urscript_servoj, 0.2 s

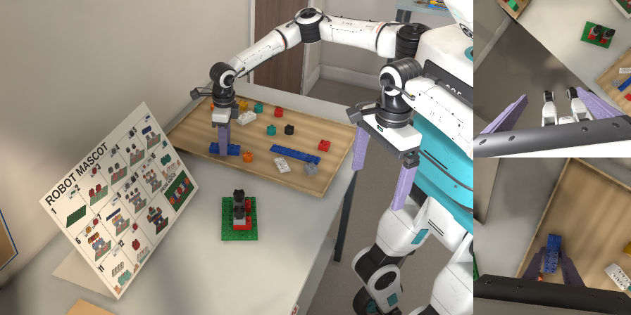R joints 80 65 -97 72 -89 73 42, 482 -497 21, 0 0 -100, -57 -82 0, 39. L joints 109 25 -85 108 111 -97 85, 368 60 277, 0 0 -100, 0 -100 0, 128. Torso joints 353. Base. Camera 977 673 1001, -32 -71 -63, -91 42 0
servoj([1.3933, 1.1366, -1.6998, 1.2624, -1.5523, 1.2746, 0.7347]) # right
rq_move(178) # right
servoj([1.9040, 0.4385, -1.4848, 1.8837, 1.9308, -1.6880, 1.4814]) # left
rq_move(0) # left
set_torso([0.353])
set_base([0.000, 0.000, 0.0000])

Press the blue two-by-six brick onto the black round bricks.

rq_move(255) # right
set_base([0.000, 0.000, 0.0002])
